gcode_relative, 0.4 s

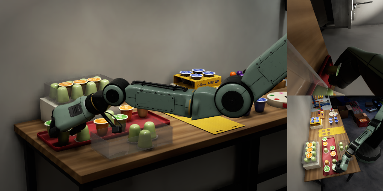R 899 95 44, 61 -46 -65, 61 79 0, 21, tips 20 27 148, 20 84 150, 8 52 87, -14 48 76. Camera 9 1258 588, 44 -85 -28, -89 -46 -1

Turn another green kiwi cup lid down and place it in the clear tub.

G91 G1 X-10.1 Y-9.4 Z50.1 A2.3 B2.7 C-0.4 S6.4
M100 (thumb) -0.6 2.0 -0.3
M100 (index) 0.2 -1.6 -0.1
M100 (middle) 0.1 0.1 -5.0
M100 (ring) 0.0 1.1 -3.8
